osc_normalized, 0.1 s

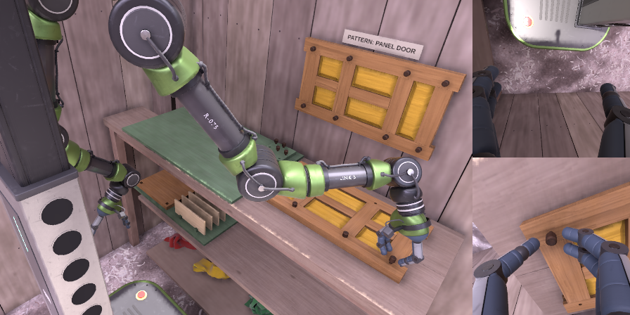R 482 -654 907, 1 2 -100, 26 96 2, 29, tips 0 -24 145, 12 22 146, -12 23 146. L 110 220 619, -17 0 -98, -98 0 17, 126, tips 0 75 145, 12 -74 147, -12 -74 147. Base. Camera -258 -734 1574, 63 56 -54, 68 -73 5

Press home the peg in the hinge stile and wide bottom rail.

[0.010, 0.035, 0.019, -0.008, -0.001, 0.000, 0.13, 0.000, 0.008, 0.003, 0.000, -0.010, 0.003, 0.000, -0.014, 0.003, 0.000, 0.000, 0.000, 0.000, 0.000, 0.000, -1.00, 0.000, 0.000, 0.000, 0.000, 0.000, 0.000, 0.000, 0.000, 0.000, 0.000, 0.000, 0.000]
